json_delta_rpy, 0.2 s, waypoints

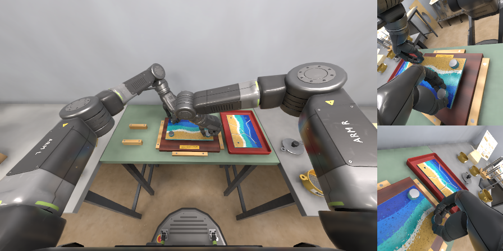R 447 -89 66, 0 0 -100, 25 -97 0, 17, tips 15 30 124, 25 62 126, 7 63 125, -10 43 56, -22 42 51. L 535 81 65, 0 0 -100, 68 73 0, 16, tips 15 -32 124, 24 -62 126, 6 -64 126, -10 -43 56, -22 -42 51. Base. Head 0 46. Camera 94 1 521, 66 0 -75, 0 -100 0

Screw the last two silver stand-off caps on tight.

{"right": {"position": {"x": 0.1, "y": -0.9, "z": 1.5}, "rotation": {"roll": -0.1, "pitch": 0.0, "yaw": 0.0}, "grip": 0.02, "thumb": {"thumb_x": 2.0, "thumb_y": 16.9, "thumb_z": -5.0}, "index": {"index_x": -3.1, "index_y": -10.3, "index_z": -3.2}, "middle": {"middle_x": -1.0, "middle_y": -7.0, "middle_z": -3.0}, "ring": {"ring_x": -0.1, "ring_y": 0.3, "ring_z": -0.1}, "little": {"little_x": 0.6, "little_y": -0.7, "little_z": 0.5}}, "left": {"position": {"x": 0.3, "y": -0.4, "z": -0.3}, "rotation": {"roll": 0.0, "pitch": 0.1, "yaw": 0.0}, "grip": 0.01, "thumb": {"thumb_x": -2.1, "thumb_y": -16.3, "thumb_z": -5.1}, "index": {"index_x": -2.0, "index_y": 11.0, "index_z": -4.0}, "middle": {"middle_x": -0.3, "middle_y": 9.6, "middle_z": -4.1}, "ring": {"ring_x": -0.5, "ring_y": 0.5, "ring_z": 0.6}, "little": {"little_x": 0.4, "little_y": 0.0, "little_z": -0.1}}, "base": {"forward": 0.2, "left": -0.1, "turn_left": 0.0}}
